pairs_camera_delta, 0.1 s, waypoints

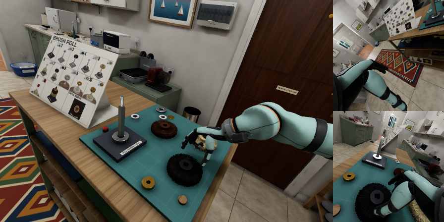R 76 125 437, -45 86 22, -59 -48 65, 44, tips 13 0 105, 13 78 106, 5 36 62. L -386 118 -59, -17 86 48, 52 49 -70, 81, tips 13 10 103, 18 -89 104, 3 -90 105. Base. Head -33 14. Camera 1239, 17 -86 -48

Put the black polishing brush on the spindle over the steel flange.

R: position x=-1 y=+3 z=+0 rotation rx=-0.2 ry=+0.0 rz=-0.1 grip=-1 thumb thumb_x=+0 thumb_y=+2 thumb_z=+0 index index_x=+0 index_y=-1 index_z=+0 middle middle_x=+0 middle_y=+0 middle_z=-1 | L: position x=+0 y=+0 z=+0 rotation rx=-0.1 ry=+0.0 rz=+0.0 | base forward=+0 left=+0 turn_left=+0.0
